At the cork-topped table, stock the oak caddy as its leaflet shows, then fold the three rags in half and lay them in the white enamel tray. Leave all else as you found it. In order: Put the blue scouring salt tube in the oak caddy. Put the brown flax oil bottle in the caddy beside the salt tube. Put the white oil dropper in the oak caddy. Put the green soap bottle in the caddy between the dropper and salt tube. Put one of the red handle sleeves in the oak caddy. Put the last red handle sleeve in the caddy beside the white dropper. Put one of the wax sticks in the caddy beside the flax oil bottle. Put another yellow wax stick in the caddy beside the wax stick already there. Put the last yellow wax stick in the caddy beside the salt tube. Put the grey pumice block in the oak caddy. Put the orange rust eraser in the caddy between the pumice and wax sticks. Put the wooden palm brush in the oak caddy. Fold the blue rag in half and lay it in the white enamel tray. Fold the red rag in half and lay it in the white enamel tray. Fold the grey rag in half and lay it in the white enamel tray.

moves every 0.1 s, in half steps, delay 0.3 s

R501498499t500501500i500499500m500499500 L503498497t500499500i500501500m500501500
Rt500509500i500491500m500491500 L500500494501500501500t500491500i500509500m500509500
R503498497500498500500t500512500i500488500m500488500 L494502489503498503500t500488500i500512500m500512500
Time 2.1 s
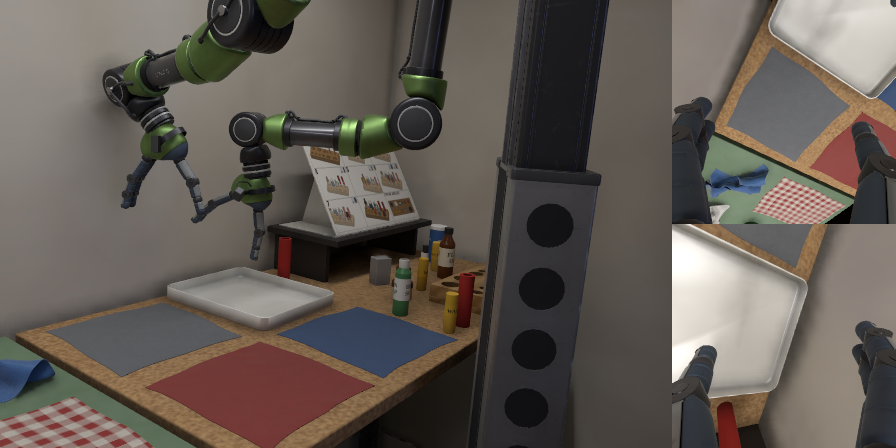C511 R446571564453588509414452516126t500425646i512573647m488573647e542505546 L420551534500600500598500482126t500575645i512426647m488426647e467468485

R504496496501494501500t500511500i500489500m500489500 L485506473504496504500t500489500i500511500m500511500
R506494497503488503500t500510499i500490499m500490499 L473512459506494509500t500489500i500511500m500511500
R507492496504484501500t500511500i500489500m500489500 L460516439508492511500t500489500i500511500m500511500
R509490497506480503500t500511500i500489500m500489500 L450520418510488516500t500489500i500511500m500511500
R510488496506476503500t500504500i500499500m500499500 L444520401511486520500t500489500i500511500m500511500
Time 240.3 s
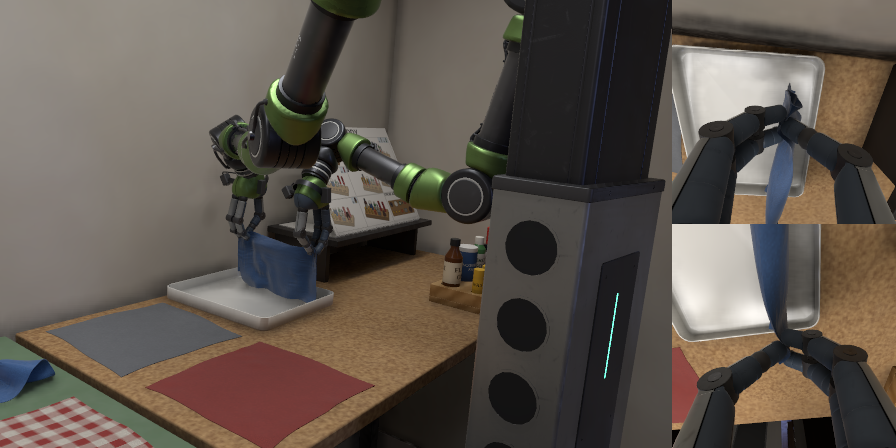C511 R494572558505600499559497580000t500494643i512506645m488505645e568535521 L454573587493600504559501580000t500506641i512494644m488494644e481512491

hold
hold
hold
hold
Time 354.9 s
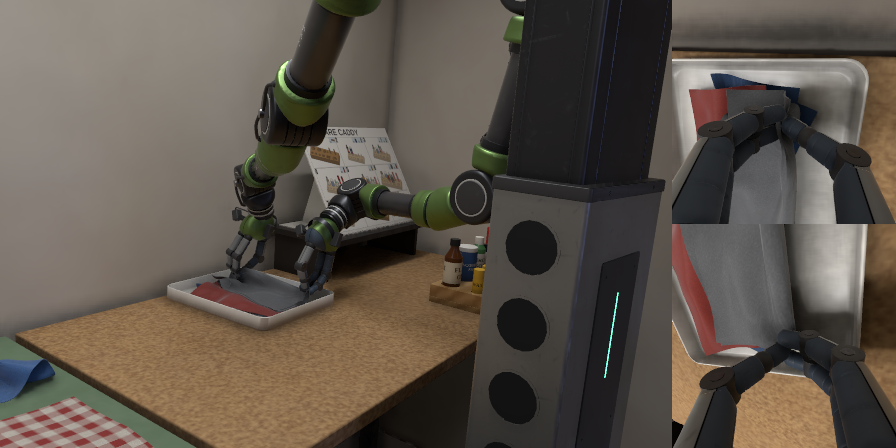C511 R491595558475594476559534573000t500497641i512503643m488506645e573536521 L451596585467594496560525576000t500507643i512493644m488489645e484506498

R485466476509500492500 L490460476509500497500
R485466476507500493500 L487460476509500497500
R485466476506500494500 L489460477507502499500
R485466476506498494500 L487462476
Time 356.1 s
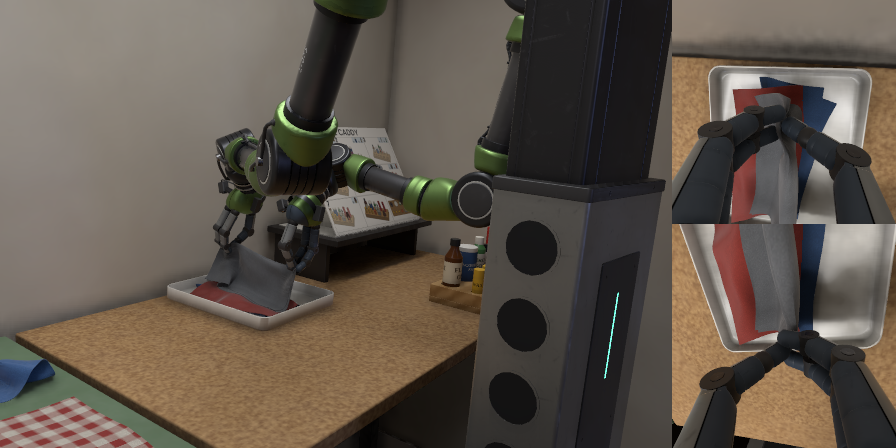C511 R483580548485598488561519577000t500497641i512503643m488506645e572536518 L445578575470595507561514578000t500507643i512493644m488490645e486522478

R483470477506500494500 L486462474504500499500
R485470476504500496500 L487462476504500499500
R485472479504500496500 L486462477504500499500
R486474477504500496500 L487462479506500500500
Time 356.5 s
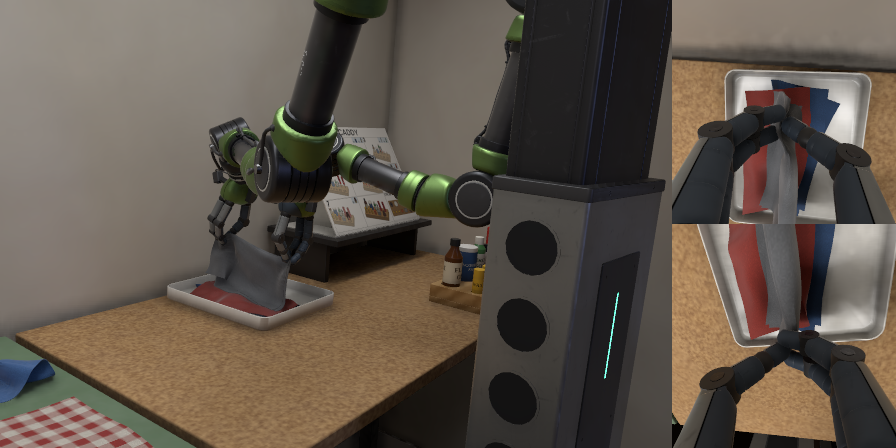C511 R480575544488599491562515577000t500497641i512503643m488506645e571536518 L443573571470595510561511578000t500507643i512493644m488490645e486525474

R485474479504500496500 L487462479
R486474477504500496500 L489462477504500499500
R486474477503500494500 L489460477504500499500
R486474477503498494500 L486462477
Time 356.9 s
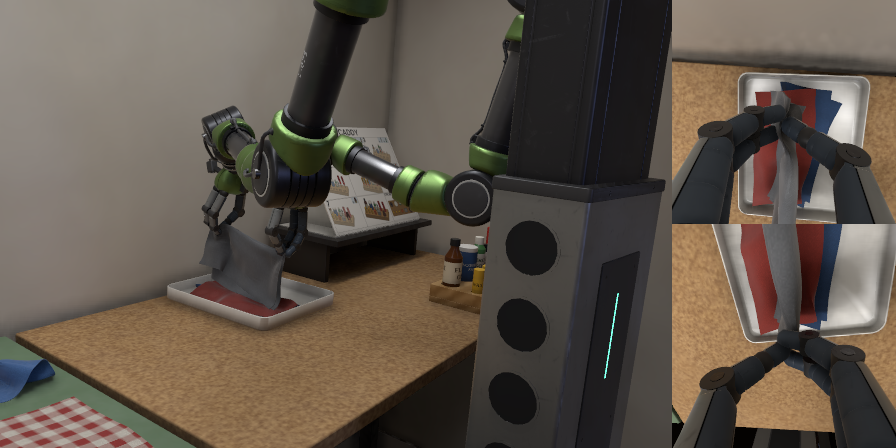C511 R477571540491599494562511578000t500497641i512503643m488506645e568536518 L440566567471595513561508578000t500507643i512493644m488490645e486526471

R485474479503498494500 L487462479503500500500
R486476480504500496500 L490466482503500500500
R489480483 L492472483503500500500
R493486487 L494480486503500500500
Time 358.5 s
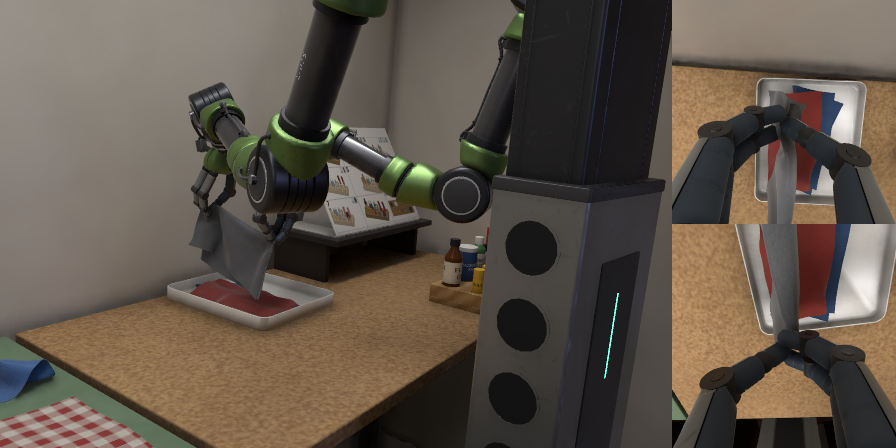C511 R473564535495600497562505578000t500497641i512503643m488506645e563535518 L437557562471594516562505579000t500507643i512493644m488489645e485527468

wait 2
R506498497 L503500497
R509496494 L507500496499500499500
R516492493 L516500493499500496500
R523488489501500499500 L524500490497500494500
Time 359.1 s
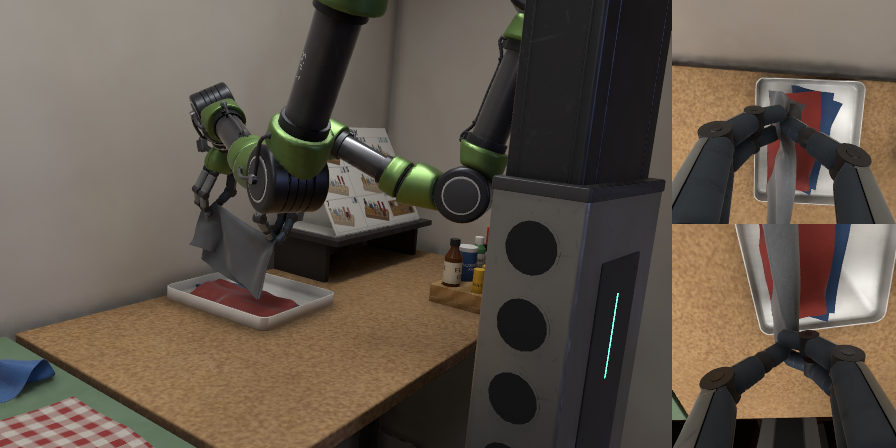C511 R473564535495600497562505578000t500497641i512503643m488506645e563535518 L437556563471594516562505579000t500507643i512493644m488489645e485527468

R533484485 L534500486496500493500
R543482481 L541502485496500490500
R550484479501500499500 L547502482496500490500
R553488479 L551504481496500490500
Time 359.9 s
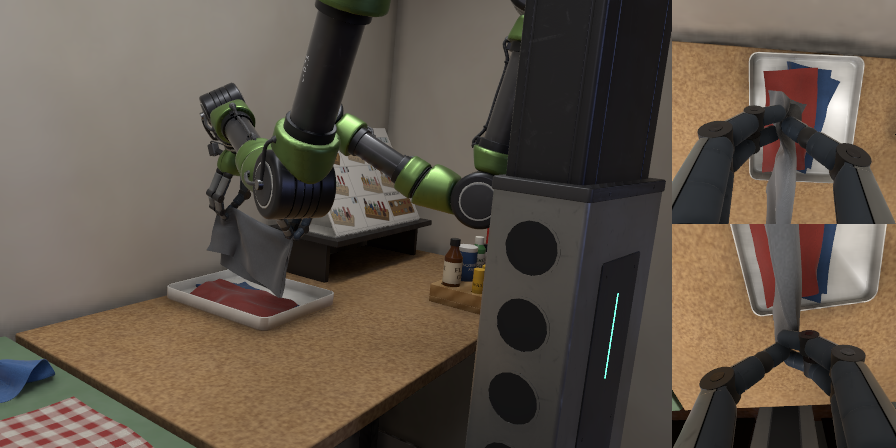C511 R485561531496600498562504578000t500497641i512503643m488506645e572537514 L448558559479597513562503579000t500507643i512493644m488490645e488529465

R554500484 L555502485
R554500484500500497500 L555504485499500496500
R555500482 L555504485
R555500482 L555504485
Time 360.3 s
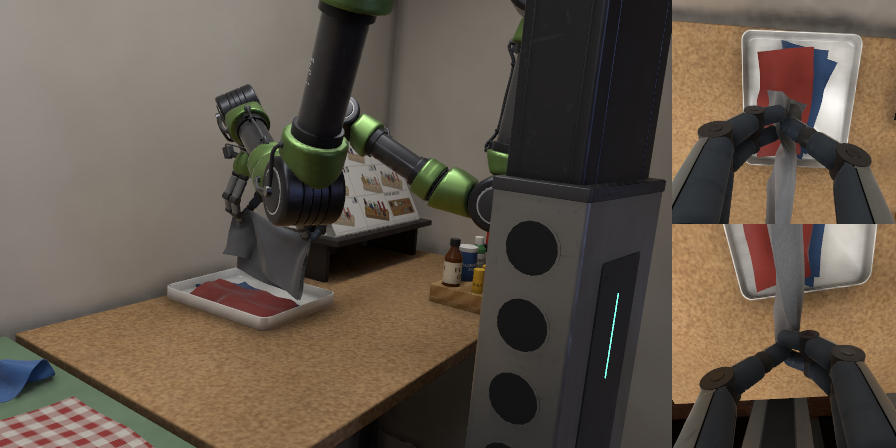C511 R493560528497600499562503579000t500497641i512503643m488506645e580537511 L457558557480597511562503579000t500507643i512493644m488490645e492531462

R554500484501500499500 L555504485499500499500
R554500484 L554502484499498499500
R554500484 L555502485497498497500
R555500482501500499500 L554504484
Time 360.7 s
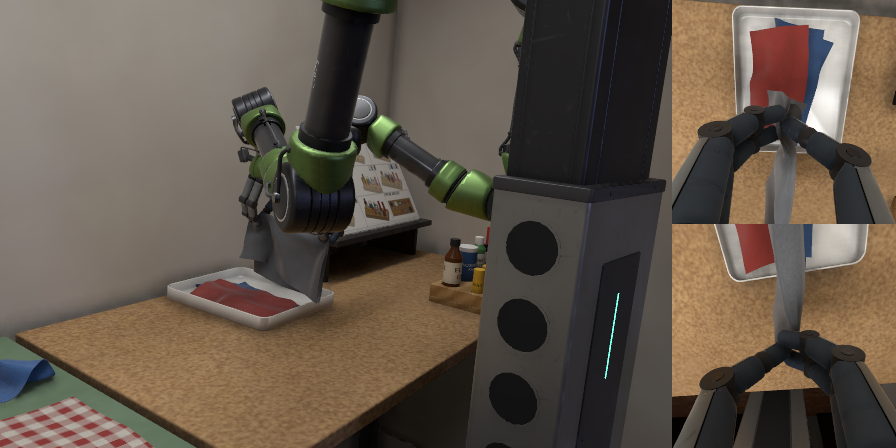C511 R502561526498600499562502579000t500497641i512503643m488506645e587538508 L466559554482598511562503579000t500507643i512493644m488490645e495533459

R555500482 L555504485499500496500
R555502482500498497500 L554504484
R554502484500498497500 L555502485
R552500482 L555502485500500497500
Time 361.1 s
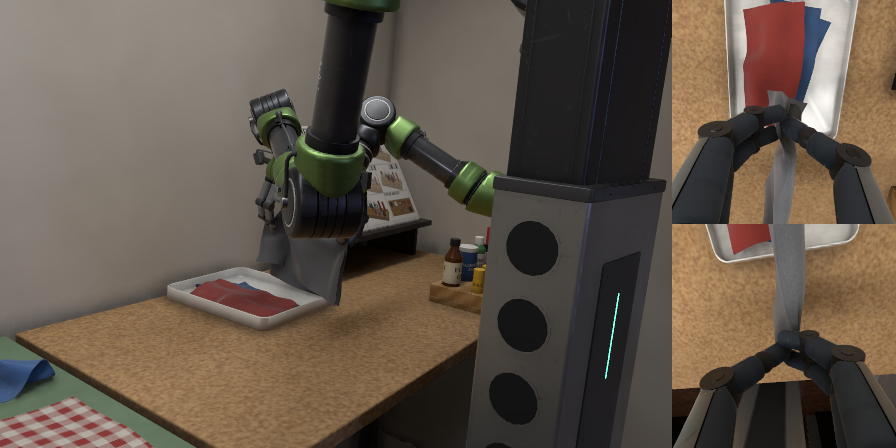C511 R511561523498600500562501579000t500497641i512503643m488506645e596537504 L475560552483598510561503579000t500507643i512493644m488490645e498534456

R552500482501500499500 L557504484
R552500482 L555504485497500497500
R554500484501500499500 L554504484497500497500
R554500484 L554504484
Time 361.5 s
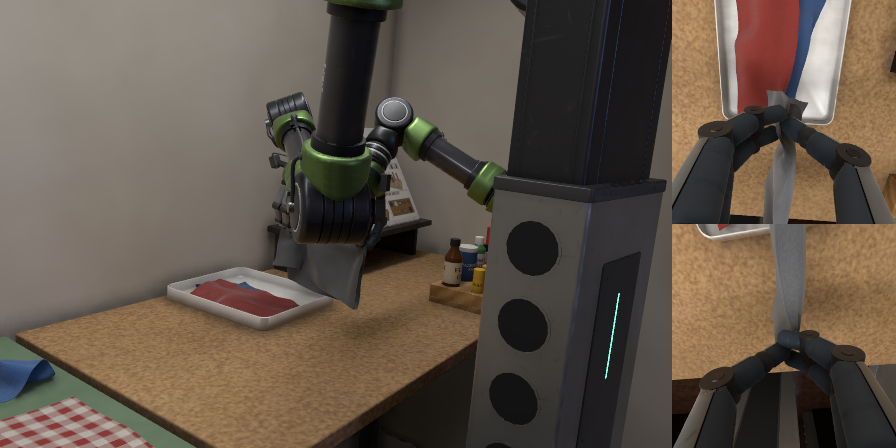C511 R520561521499600500561500579000t500497641i512503643m488506645e604535500 L485560550484598509561502579000t500507643i512493644m488490645e501535452

R554500484 L554504484500500497500
R552500482500500497500 L555502485500500497500
R554500481 L554504484
R554502481503500497500 L555504485499498496500
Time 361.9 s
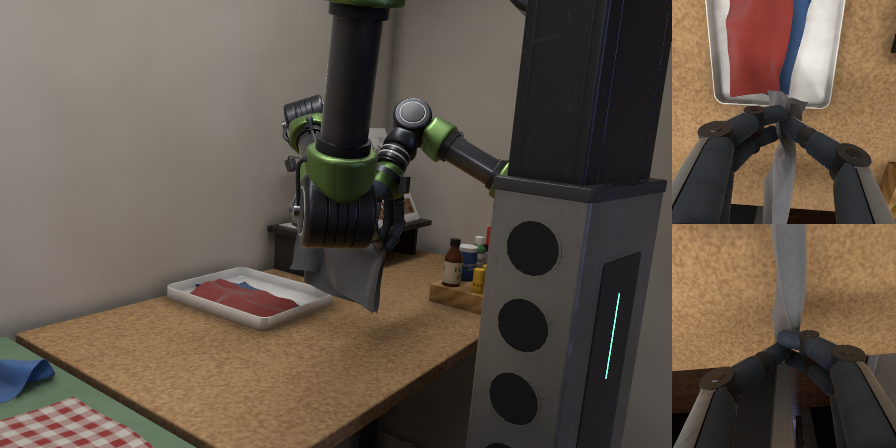C511 R529561518499600500561500579000t500497641i512503643m488506645e612533495 L494561548486599508561502579000t500507643i512493644m488490645e503536450

R554506484 L554508486
R552510485501498499500 L554514486497498497500
R548514486 L550522488496500496500
R543518486 L547528491497500494500
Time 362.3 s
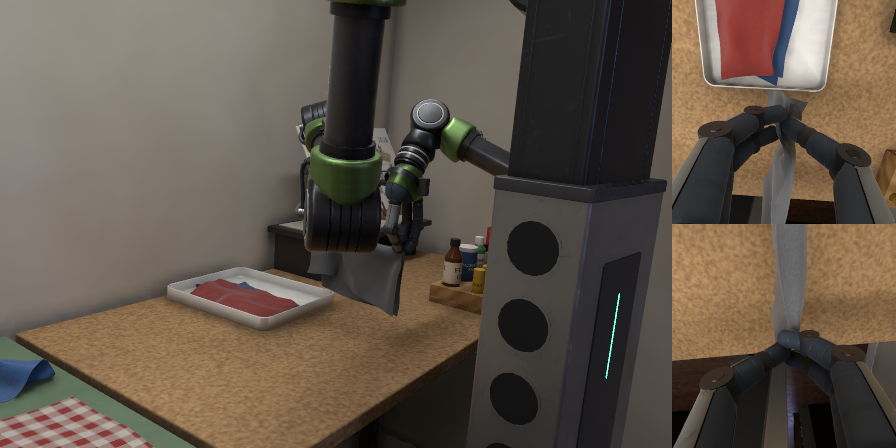C511 R537562516501600501561499579000t500497641i512503643m488506645e620529490 L502562546487599508561502579000t500507643i512493644m488490645e505536447

R538522488500498500500 L540534492496498493500
R533524488 L537538492496498493500
R523530483501498499500 L527542488496498493500
R513532476503498497500 L517544480499498493500
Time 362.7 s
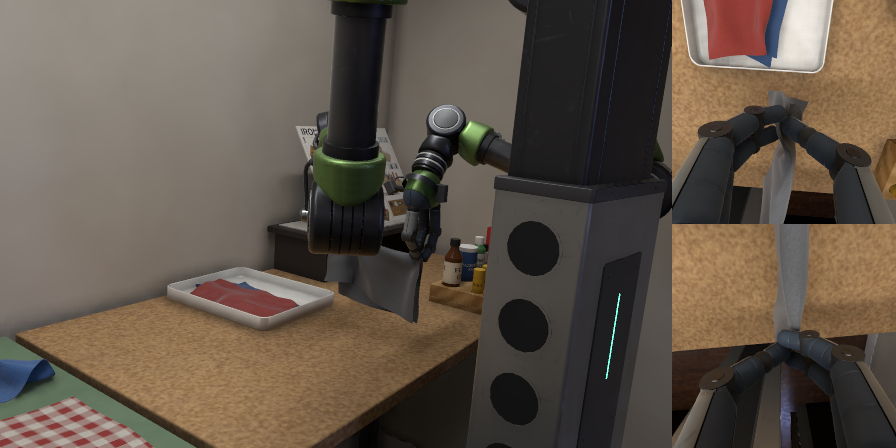C511 R544564514501600501560499580000t500497641i512503643m488506645e627524483 L509566544490599506560502580000t500507643i512493644m488490645e506537445

R499532467504498496500 L503540472501498493500
R488530462506498497500 L488536465506500494500
R478528460506500497500 L478530460509500494500
R472528460507500496500 L472528457509500494500
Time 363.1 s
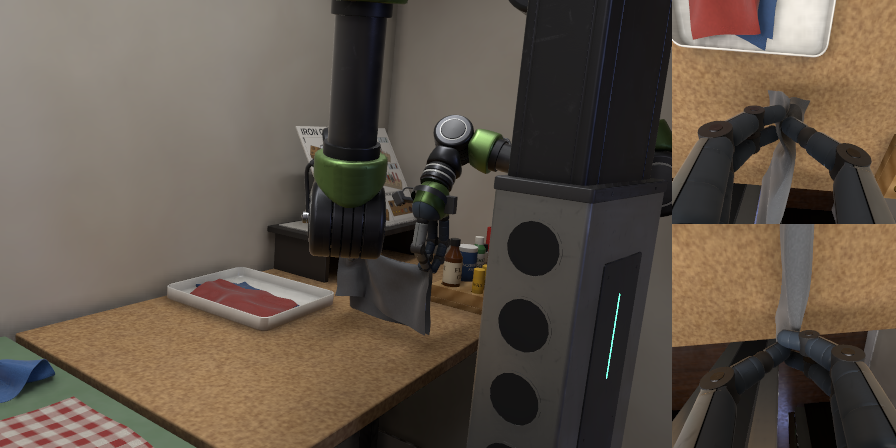C511 R547570510502600503559496580000t500497641i512503643m488506645e632521484 L513574541494600504559500581000t500507643i512493644m488490645e506537442

R469526457507500496500 L471526459509500494500
R469524457506500497500 L471526459507500496500
R469524457506500497500 L469526460507500496500
R469526457504500496500 L471526459509500497500
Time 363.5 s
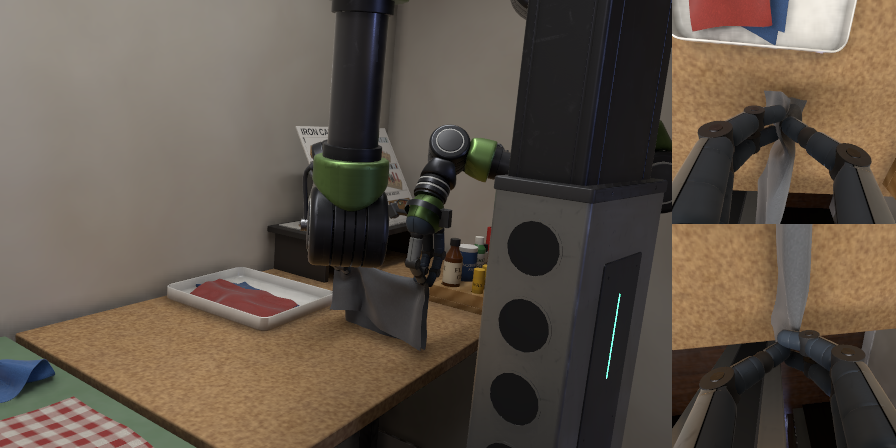C511 R543574505505600506559492580000t500497641i512503643m488506645e635522499 L509578536497600508559495580000t500507643i512493644m488490645e506538432

R471528459504500496500 L472528460509500497500
R472532460504500496500 L473530462509500497500
R473534462 L473530464
R475536463504500499500 L475530466507500499500
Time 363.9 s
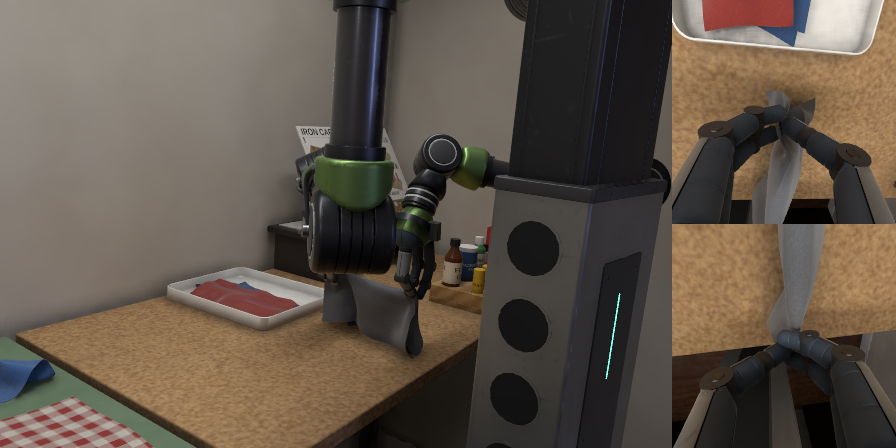C511 R538578498507599509559488580000t500497641i512503643m488506645e631526511 L505583529499599513559490580000t500507643i512493644m488490645e508537423

R476538464 L476530467507498499500
R478538466 L476532467507498499500
R478538466501500499500 L478532466507498499500
R476540467503500497500 L478532466507500499500
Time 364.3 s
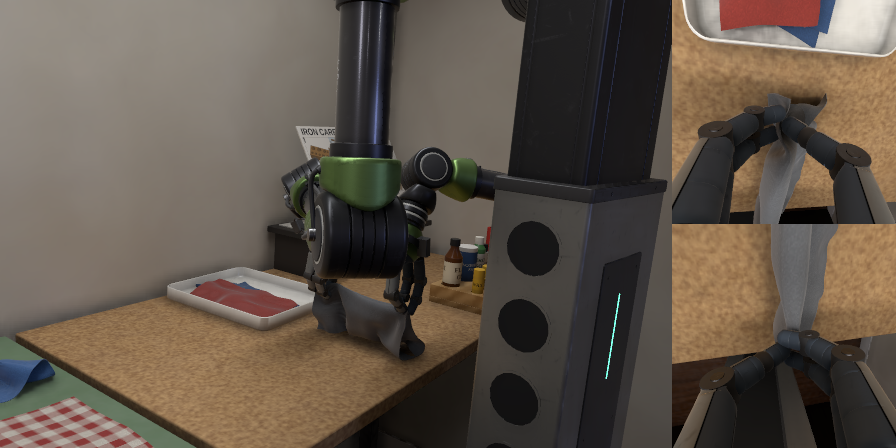C511 R534584493509599512559486580000t500497641i512503643m488506645e624529517 L500588524500599517559487580000t500507643i512493644m488490645e510536417

R476540467 L478532466507500499500
R476540467503500497500 L478532469507500499500
R478538469 L478534469507500499500
R478538469504500499500 L478532469507500499500
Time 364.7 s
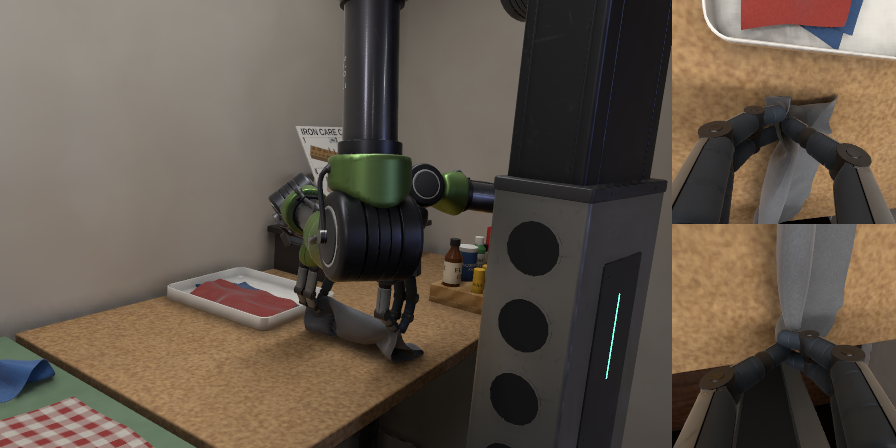C511 R530591487510599513559484579000t500497641i512503643m488506645e618531519 L497593519501598521558483579000t500507643i512493644m488490645e513535412

R480534472 L480528472507498499500
R483528474 L483524477
R489520480 L489516483
R493514487500500500500 L492512489503500500500
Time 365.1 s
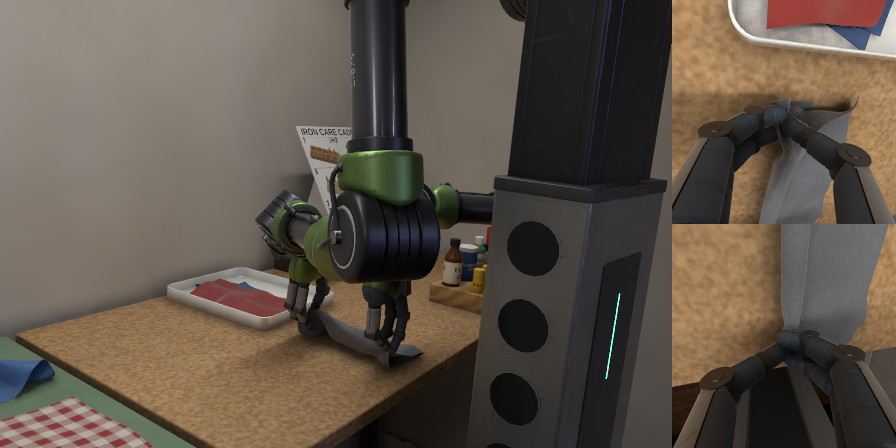C511 R526598482511598515558481579000t500497641i512503643m488506645e611533519 L493599513502597525558479579000t500507643i512493644m488490645e516534409

hold
hold
hold
R500500500 L501500499
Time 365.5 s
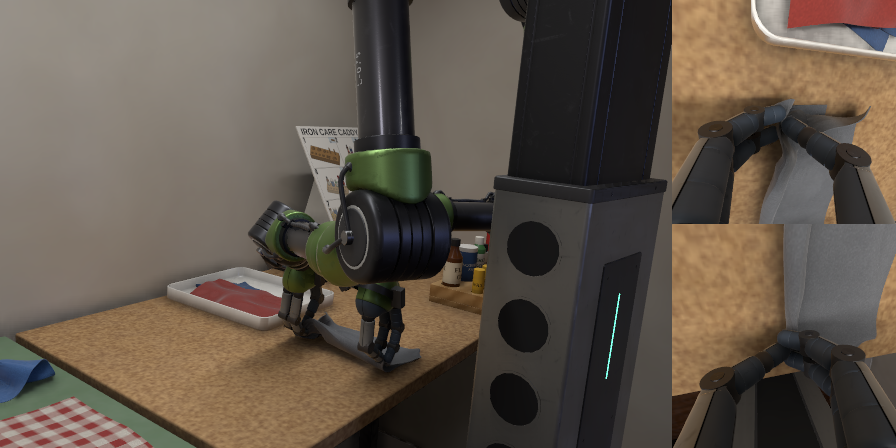C511 R525600480511598515558481579000t500497641i512503643m488506645e608534519 L491600512502596526558477578000t500506643i512493644m488490645e518534408

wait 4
R500500500 L500500500
hold
hold
L499500499t500487494i500509496m500512495
Lt500496498i500502499m500505498
L499498499499500501500t500508502i500493502m500496501
L500498497496500501500t500510503i500491502m500495501
L499496499494500503500t500516503i500487502m500489501
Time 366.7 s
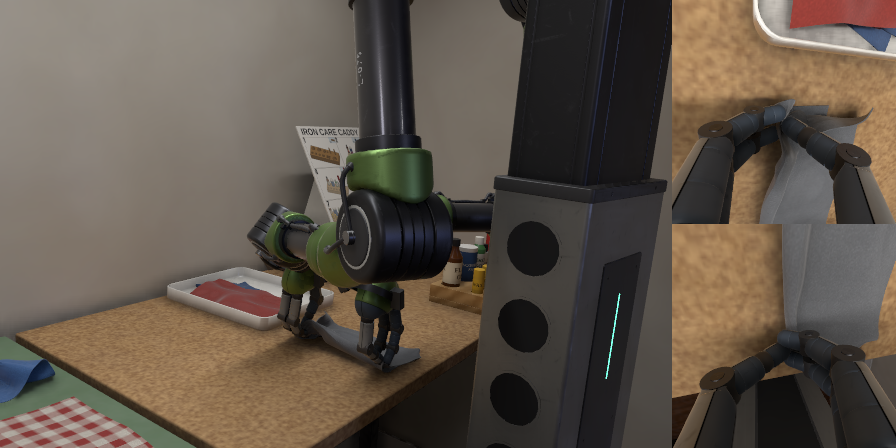C511 R525600480511598515558481579000t500497641i512503643m488506645e608534519 L491601512502596527558477578000t500507643i512493645m488490645e518534408

L499494499493502501500t500508502i500494501m500494501
L499490499490502501500t500508500i500492500m500492500
L501486499487502501500t500503500i500497500m500497500
L503482503484502501500t500506500i500494500m500494500
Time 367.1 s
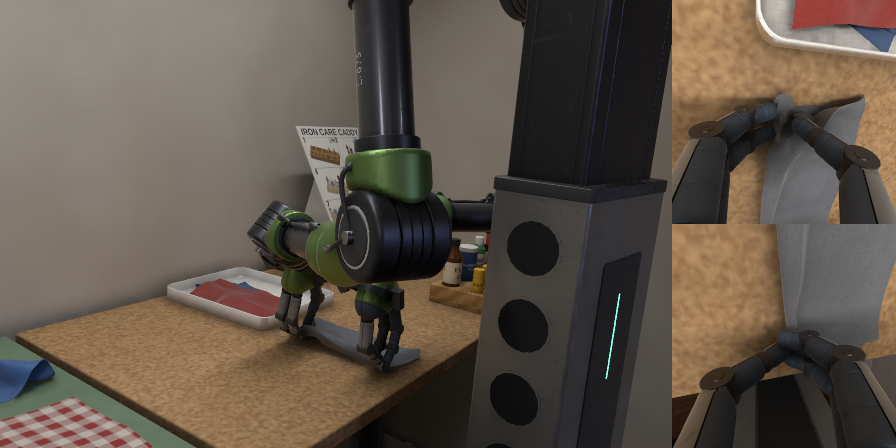C511 R525600480511598515558481579000t500497641i512503643m488506645e608534519 L491600511501597524558480579022t500520646i512482647m488481647e518534408

L506476506482502501500t500503500m500497500
L508472511479502501500t500504500i500495500m500495500
L510472513479500501500
L511474514479500501500
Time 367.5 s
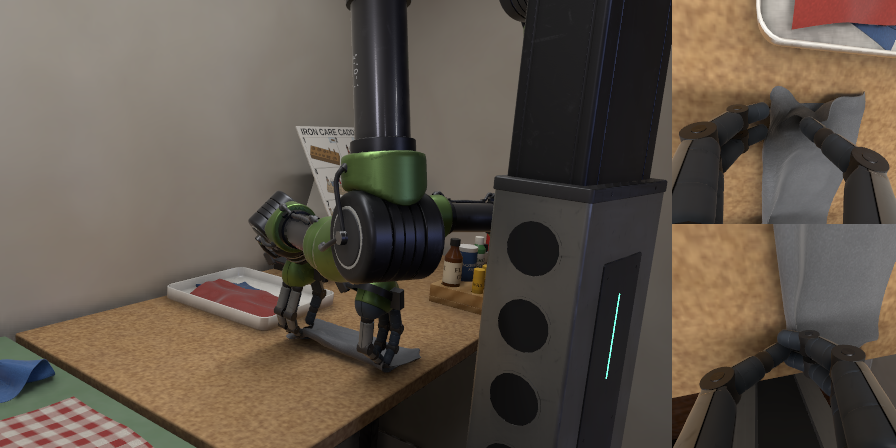C511 R525600480511598515558481579000t500497641i512503643m488506645e608534519 L491598512501599516559486579032t500525646i512476647m488476647e516535411

L511476514480500503500
L511480514483500503500
L508486511487500501500
L506492506493500501500
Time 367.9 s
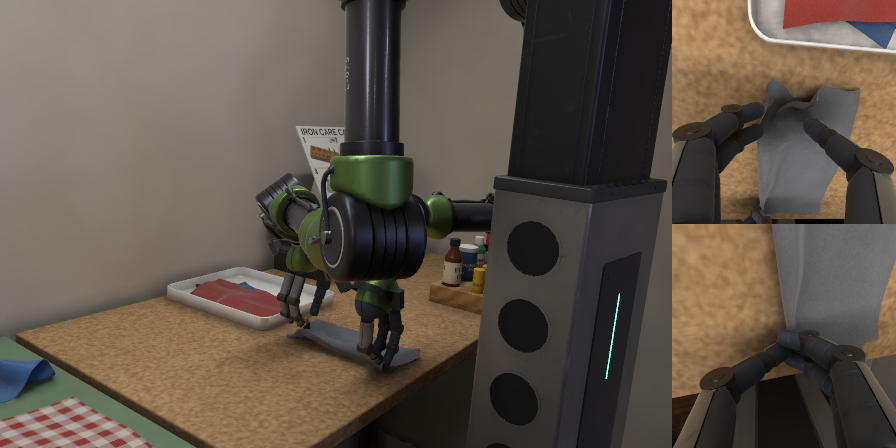C511 R525600480511598515558481579000t500497641i512503643m488506645e608534519 L493594514500600504559496580037t500528646i512473647m488473647e512536416

hold
hold
hold
L500500500500502500500m500501500
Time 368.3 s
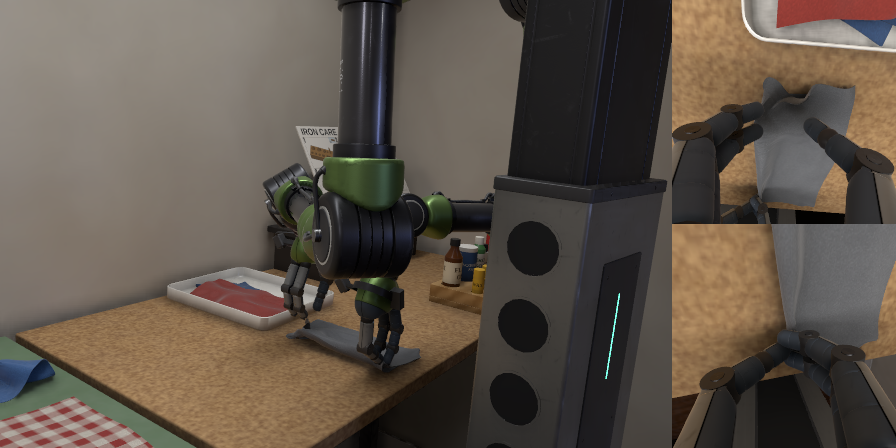C511 R525600480511598515558481579000t500497641i512503643m488506645e608534519 L494592515499600499559502580038t500528646i512473647m488473647e510537419

L501500501500506500500
L500502503500514500500
L500504503500520500500i500501500
L501506504500528500500
L500508506500534500500
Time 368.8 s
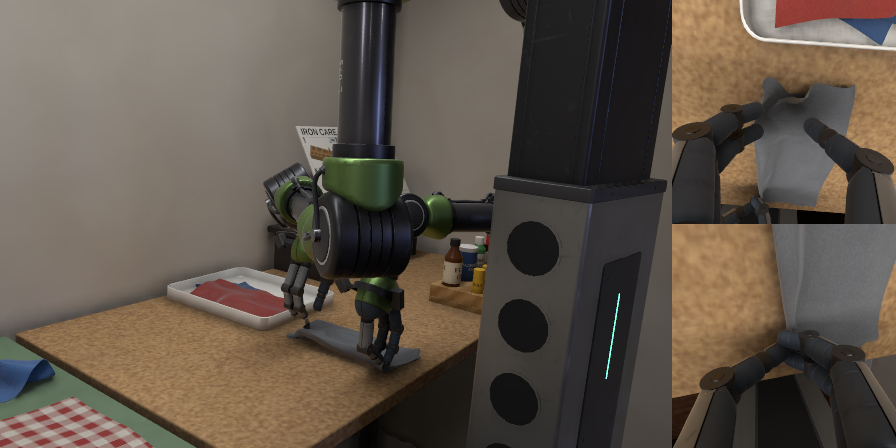C511 R525600480511598515558481579000t500497641i512503643m488506645e608534519 L494592515499600499563502578037t500528646i512473647m488474647e510537420

L501510507500540500500
L500510508500542500500t500499500m500501500
L501510507500542500500
L501510507500542500500
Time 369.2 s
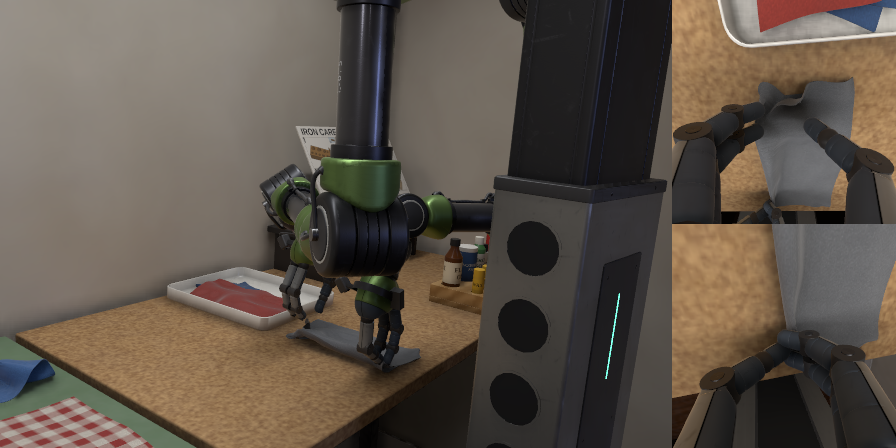C511 R525600480511598515558481579000t500497641i512503643m488506645e608534519 L494593516498600499575502566037t500528646i512474647m488474647e509537423

L501510507500542500500
L501512507500542500500i500501500
L500516508500540500500
L500522508500536500500
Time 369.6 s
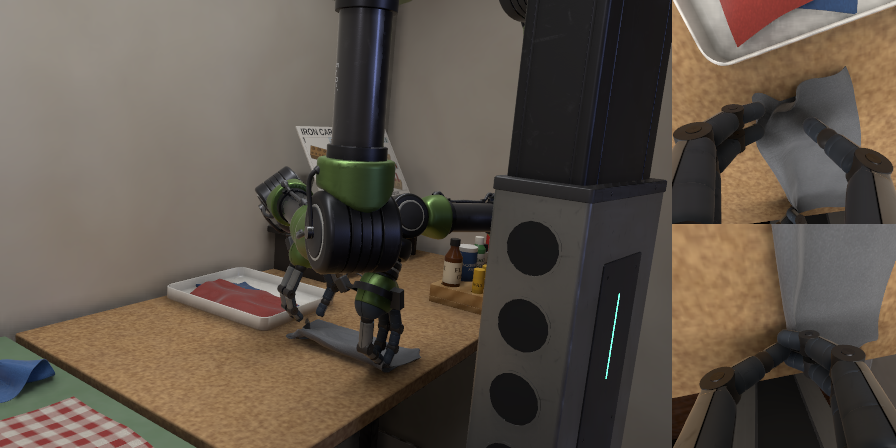C511 R525600480511598515558481579000t500497641i512503643m488506645e608534519 L494595517498600499588502547036t500527646i512474647m488474647e507538428

L501524507500526500500
L501524504500518500500t500499500i500501500m500501500
L501520501
L500514500
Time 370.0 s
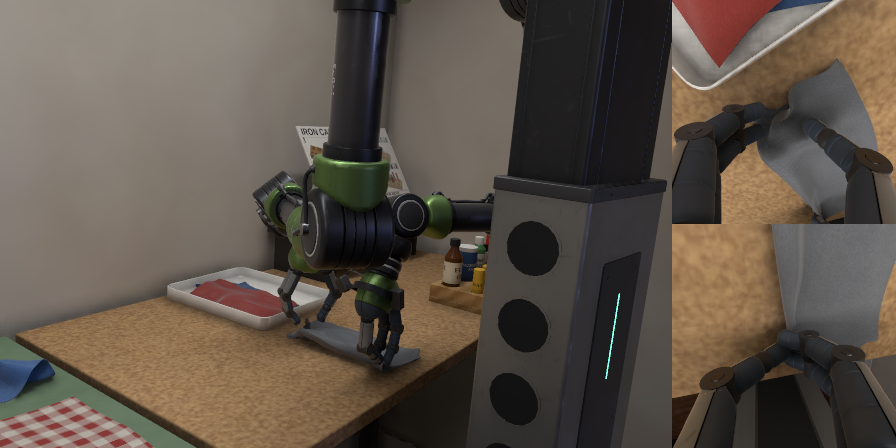C511 R525600480511598515558481579000t500497641i512503643m488506645e608534519 L494598519498600500596502527035t500527646i512475647m488475647e506538433

L500508500500502500500
hold
hold
Lt500499500
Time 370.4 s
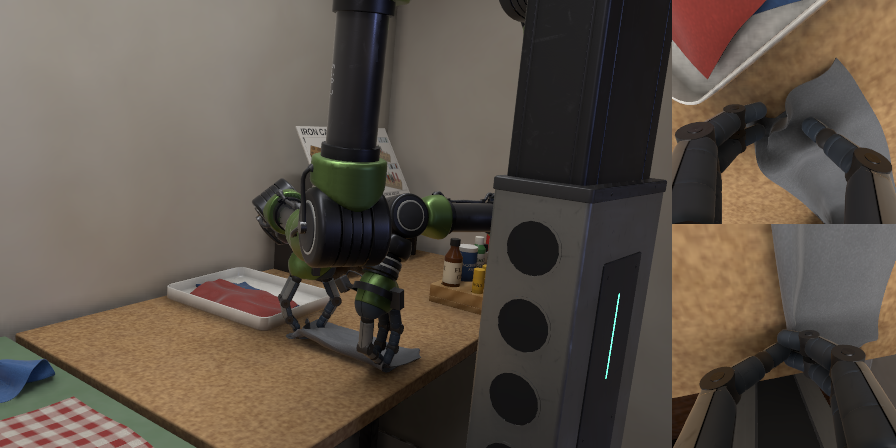C511 R525600480511598515558481579000t500497641i512503643m488506645e608534519 L494601519498600500597502523033t500526646i512476647m488475647e505538434

Lt500495498i500503499m500503499
Lt500497500i500502500m500503500
Lt500495499i500504499m500503499
Lt500498500i500502500m500502500
Lt500497500i500502500m500502500
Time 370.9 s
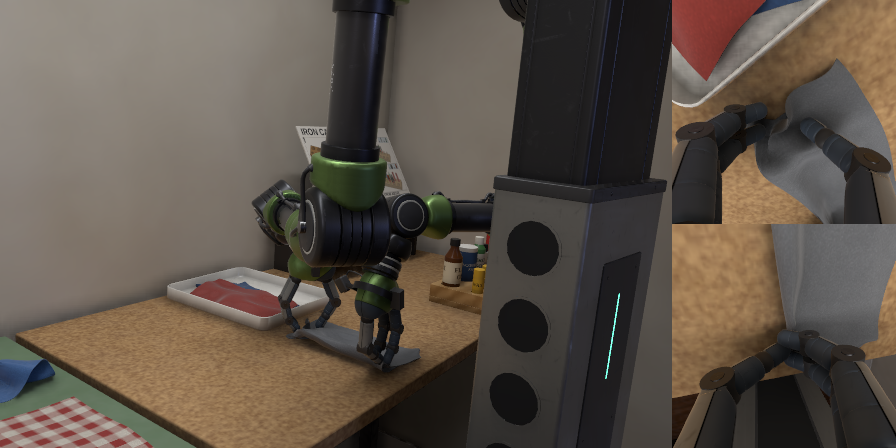C511 R525600480511598515558481579000t500497641i512503643m488506645e608534519 L494602519498600500597502523028t500522645i512477646m488478646e505538434

Lt500491497i500507498m500507498
Lt500499500i500501500m500501500
Lt500495498i500504499m500504499
Lt500502502i500500501m500500501
Lt500499500i500501500m500501500
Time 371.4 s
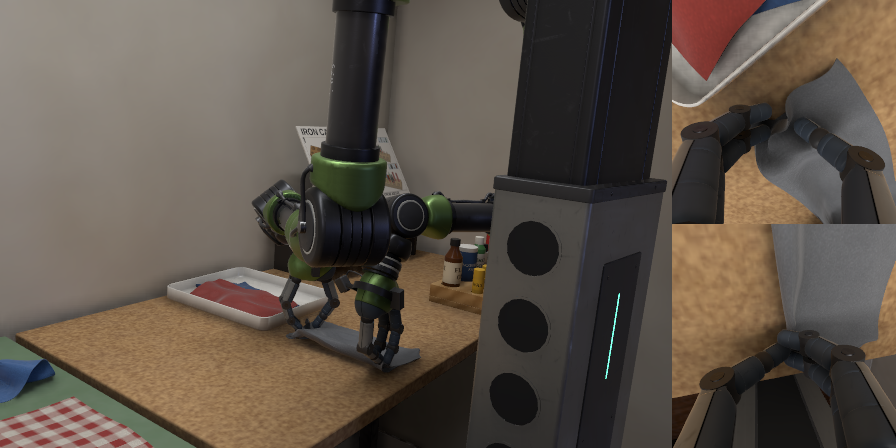C511 R525600480511598515558481579000t500497641i512503643m488506645e608534519 L494602519498600500597502523017t500516644i512483646m488483646e505538434

Lt500492497i500507498m500507498
Lt500499500i500500501m500500501
Lt500496499i500503499m500503499
Lt500493497i500506498m500506498
Lt500485493i500512495m500512495
Lt500487494i500511496m500511496
Lt500491496i500509497m500509497
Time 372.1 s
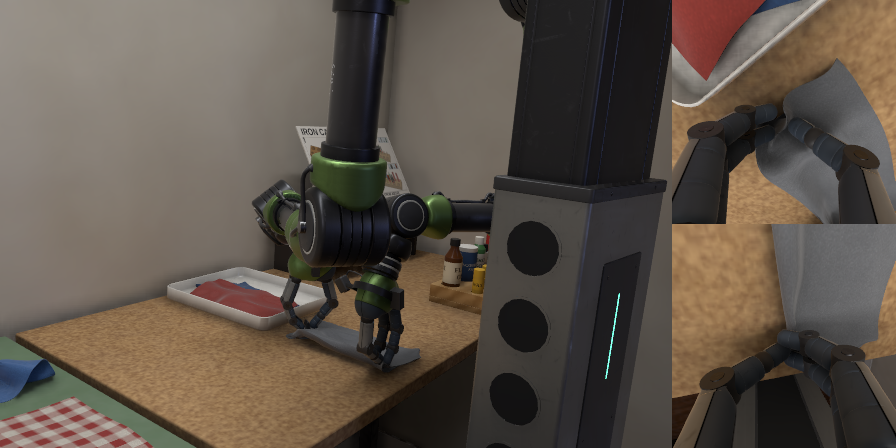C511 R525600480511598515558481579000t500497641i512503643m488506645e608534519 L494602519498600500597502523006t500510642i512487645m488487644e505538434

Lt500491496
Li500509497
Lt500490496m500509497
hold
Lt500489495i500509496
Li500510496m500510496
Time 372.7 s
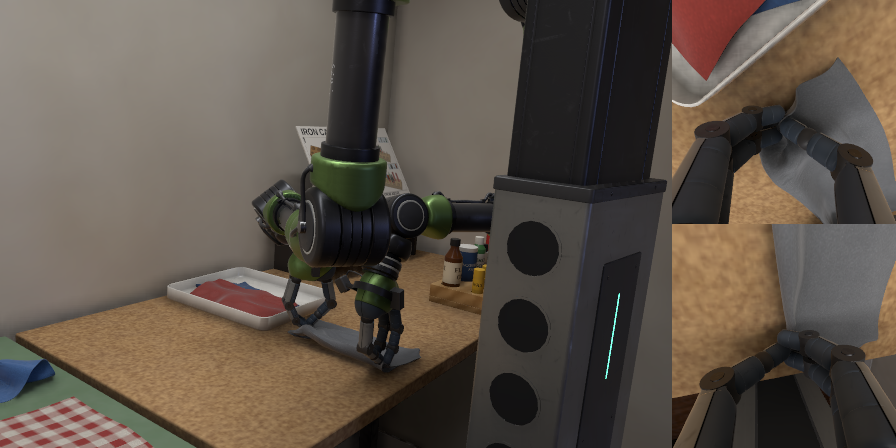C511 R525600480511598515558481579000t500497641i512503643m488506645e608534519 L494602519498600500597502523000t500505641i512492644m488492644e505538434

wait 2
L501496499500498500500t500488494
L500494497i500510496
L499490499500494500500
L497486497500492500500i500511496
L494478497500488500500
L494472494500486500500m500511496
L492470494500484500500
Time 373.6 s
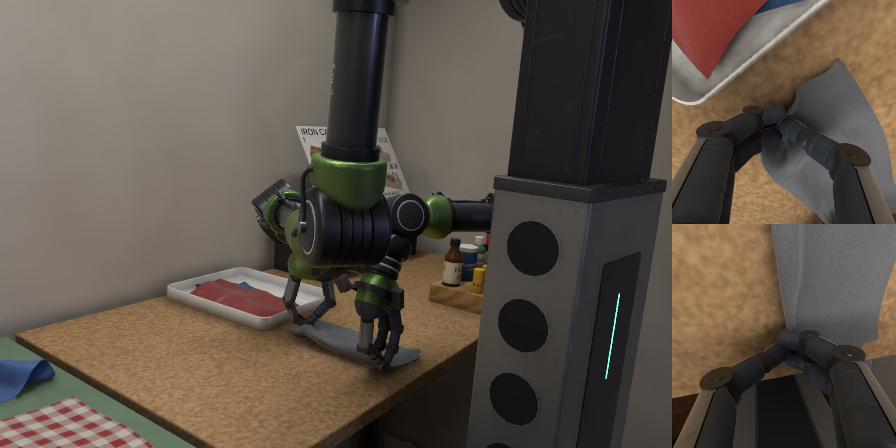C511 R525600480511598515558481579000t500497641i512503643m488506645e608534519 L493601519498600500597502525000t500505641i512492644m488492644e505538434

L492470494500482500500
L489472491501480499500t500487494i500511495
L487472490501478499500
L483478486501476496500m500511495
